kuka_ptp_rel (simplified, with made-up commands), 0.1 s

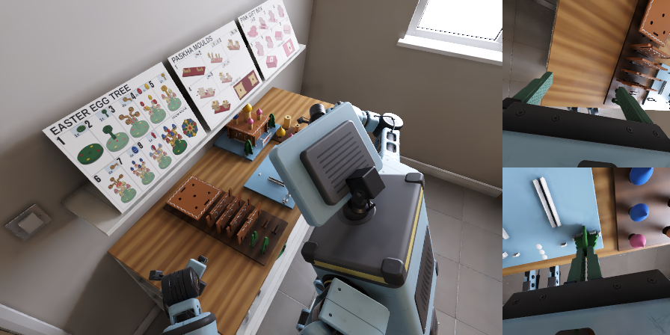R joints 127 86 -89 114 -85 98 -152, 400 -463 953, -2 0 -100, 1 -100 0, 5. L joints 124 78 -74 116 105 -85 46, 463 343 1039, 26 -31 -91, 5 -94 33, 110. Torso joints 379. Base. Camera 154 500 1858, 36 -57 -74, -86 -51 -1

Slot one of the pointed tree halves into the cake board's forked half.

R: PTP_REL {A1 -0.02, A2 -0.03, A3 -0.02, A4 -0.08, A5 -0.01, A6 -0.03, A7 -0.05}
L: PTP_REL {A1 0.00, A2 -0.07, A3 -0.01, A4 -0.04, A5 -0.02, A6 -0.01, A7 0.03}
